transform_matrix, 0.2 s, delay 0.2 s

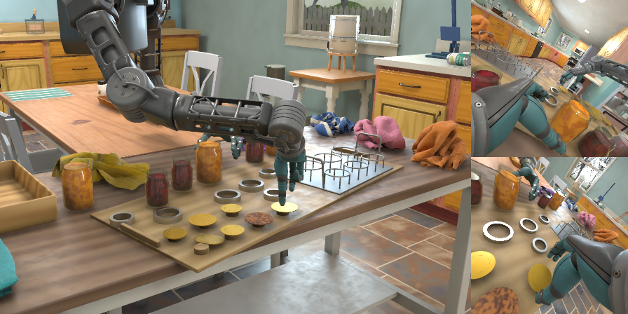R 557 -383 62, 1 0 -100, 10 100 0, 75, tips 15 1 125, 24 92 126, 6 92 125, -10 40 66. L 342 -126 85, -9 -89 -44, -99 11 -1, 95, tips 15 8 124, 21 -102 125, 4 -102 125, -13 -103 122. Base. Camera 607 -1502 496, -14 94 -30, 99 15 1
right matrix: -0.995 0.096 0.006 0.557 0.096 0.995 0.004 -0.383 -0.005 0.004 -1.000 0.062; gripper: 0.075; thumb: 0.015 0.001 0.125; index: 0.024 0.092 0.126; middle: 0.006 0.092 0.125; ring: -0.010 0.040 0.066
left matrix: -0.059 -0.994 -0.092 0.342 -0.436 0.109 -0.894 -0.126 0.898 -0.012 -0.439 0.085; gripper: 0.095; thumb: 0.015 0.008 0.124; index: 0.021 -0.102 0.125; middle: 0.004 -0.102 0.125; ring: -0.013 -0.103 0.122
base: 0.000 0.000 0.000

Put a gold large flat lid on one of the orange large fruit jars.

right matrix: -0.995 0.096 0.006 0.557 0.096 0.995 0.021 -0.381 -0.004 0.021 -1.000 0.029; index: 0.024 0.092 0.125
left thumb: 0.015 0.008 0.125; index: 0.021 -0.101 0.125
